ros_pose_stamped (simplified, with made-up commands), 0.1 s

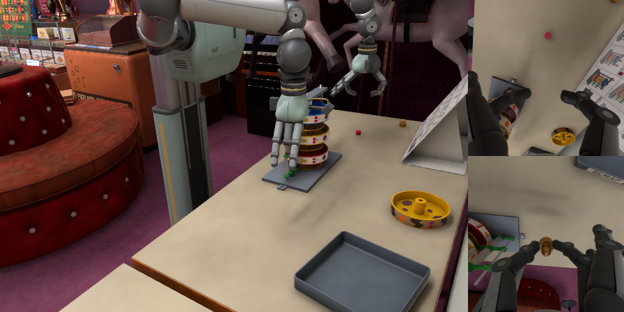R 552 -298 984, 0 0 -100, 18 -98 0, 17, tips 0 -18 144, 23 81 144, 0 17 146, -23 78 146. L 565 213 982, 0 0 -100, 94 34 0, 43, tips 0 31 129, 23 -102 129, 0 -30 131, -23 -103 129. Base. Camera 942 -1075 1385, -54 73 -43, 82 57 -6
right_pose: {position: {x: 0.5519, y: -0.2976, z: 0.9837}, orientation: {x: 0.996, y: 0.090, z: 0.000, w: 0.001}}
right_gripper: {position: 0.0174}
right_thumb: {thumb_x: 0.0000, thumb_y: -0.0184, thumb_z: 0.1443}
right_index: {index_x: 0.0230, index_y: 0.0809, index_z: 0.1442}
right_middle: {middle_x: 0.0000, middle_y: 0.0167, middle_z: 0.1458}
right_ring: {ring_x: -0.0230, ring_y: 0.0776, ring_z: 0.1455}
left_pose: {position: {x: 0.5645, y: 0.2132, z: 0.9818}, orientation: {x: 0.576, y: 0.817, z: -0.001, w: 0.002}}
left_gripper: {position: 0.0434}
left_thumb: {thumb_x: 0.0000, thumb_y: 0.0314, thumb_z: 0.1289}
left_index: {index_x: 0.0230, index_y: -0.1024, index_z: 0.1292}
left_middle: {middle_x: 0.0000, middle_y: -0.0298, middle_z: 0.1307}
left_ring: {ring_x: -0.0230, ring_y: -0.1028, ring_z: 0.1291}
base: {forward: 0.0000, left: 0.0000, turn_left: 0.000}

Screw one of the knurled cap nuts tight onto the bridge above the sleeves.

right_pose: {position: {x: 0.5266, y: -0.2638, z: 1.0168}, orientation: {x: 0.979, y: 0.202, z: -0.003, w: 0.000}}
right_gripper: {position: 0.0025}
right_thumb: {thumb_x: 0.0000, thumb_y: -0.0032, thumb_z: 0.1379}
right_index: {index_x: 0.0230, index_y: 0.0812, index_z: 0.1440}
right_middle: {middle_x: 0.0000, middle_y: -0.0074, middle_z: 0.1347}
right_ring: {ring_x: -0.0230, ring_y: 0.0780, ring_z: 0.1451}
left_pose: {position: {x: 0.5647, y: 0.2134, z: 0.9818}, orientation: {x: 0.576, y: 0.818, z: -0.001, w: 0.002}}
left_thumb: {thumb_x: 0.0000, thumb_y: 0.0312, thumb_z: 0.1289}
left_index: {index_x: 0.0230, index_y: -0.1019, index_z: 0.1294}
left_middle: {middle_x: 0.0000, middle_y: -0.0296, middle_z: 0.1307}
left_ring: {ring_x: -0.0230, ring_y: -0.1028, ring_z: 0.1292}
